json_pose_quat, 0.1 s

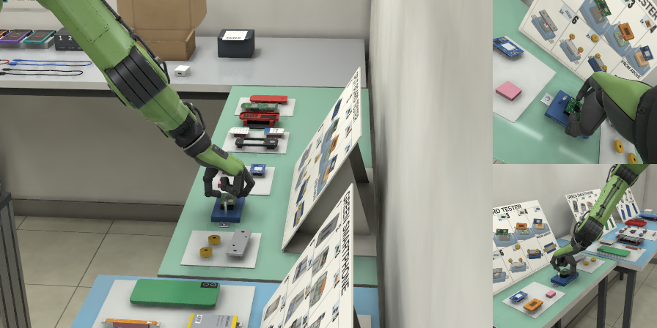R 198 -515 28, -3 -2 -100, 10 -99 1, 18, tips 17 23 107, 17 70 108, 6 44 67, -10 41 60. Base. Camera -1395 -900 869, 89 19 -42, 20 -98 -2
{"arm": {"position": [0.198, -0.515, 0.028], "rotation": [0.008, 0.999, 0.051, -0.018], "gripper": 0.018, "thumb": [0.017, 0.023, 0.107], "index": [0.017, 0.070, 0.108], "middle": [0.006, 0.044, 0.067], "ring": [-0.010, 0.041, 0.060]}, "base": [0.000, 0.000, 0.000]}

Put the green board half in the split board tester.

{"arm": {"position": [0.198, -0.515, 0.024], "gripper": 0.003, "thumb": [0.017, 0.026, 0.106], "index": [0.017, 0.067, 0.106]}}
